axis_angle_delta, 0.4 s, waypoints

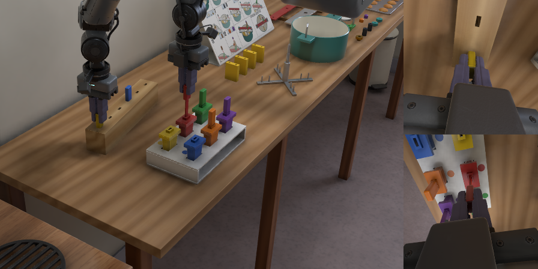R 336 64 189, 0 1 -100, 100 -6 0, 11. L 535 188 100, 0 0 -100, -99 -11 0, 11. Base. Camera -379 1350 969, 39 -75 -53, -88 -48 4

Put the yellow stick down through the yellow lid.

right position: 0.0 0.0 -3.8; gripper: 0.0
left position: 0.0 0.0 0.0; gripper: 0.0
base: 0.0 0.0 0.0
